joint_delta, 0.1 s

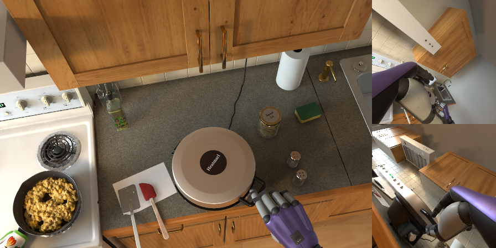R joints 17 26 47 53 104 -78 -112, 759 -803 134, 84 24 -49, 38 37 85, 14, tips 27 56 218, 27 116 220, 11 76 129, -17 70 116, -38 69 104. L joints 38 25 -17 131 71 -66 82, 582 14 671, -24 -96 -17, -97 23 4, 168, tips 26 18 216, 37 -182 218, 7 -183 219, -22 -184 213, -49 -181 180. Torso joints 744. Camera 359 -567 1533, 48 -2 -88, -16 -98 -7

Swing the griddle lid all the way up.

R496498499510496506505493t500505500i500494500m500500500r500500500l500500500 L500500500499501500499500
